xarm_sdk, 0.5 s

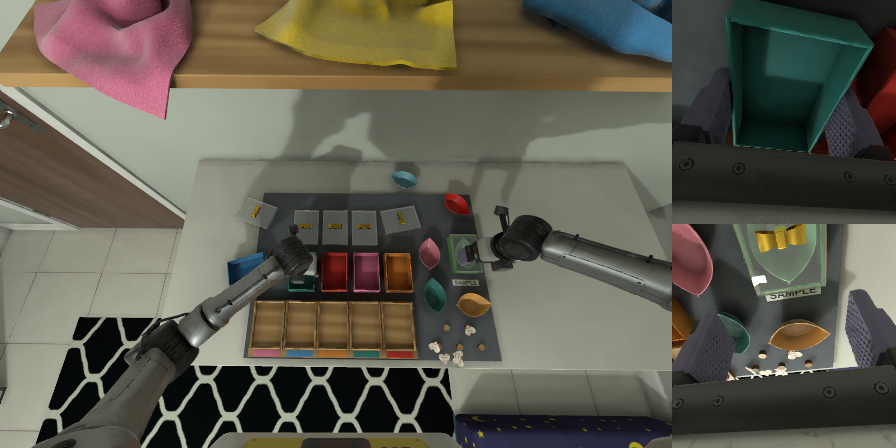R 388 -394 131, 0 0 -100, 0 -100 0, 94. L 372 101 43, 0 0 -100, -1 -100 0, 76. Base. Head 0 69. Camera 216 0 823, 36 0 -93, 0 -100 0
right.set_servo_cartesian([387.6, -394.2, 131.5, 180.0, 0.0, 0.0])
right.set_gripper_position(850)
left.set_servo_cartesian([371.9, 101.3, 42.9, 179.8, -0.2, -0.5])
left.set_gripper_position(688)
base.move(0.0, 0.0, 0.0)
head.move(0.1, 68.7)

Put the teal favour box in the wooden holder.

left.set_servo_cartesian([370.9, 100.2, 51.9, 179.9, -0.1, -0.5])
left.set_gripper_position(651)
base.move(-0.1, -0.2, 0.0)
head.move(0.2, 68.7)
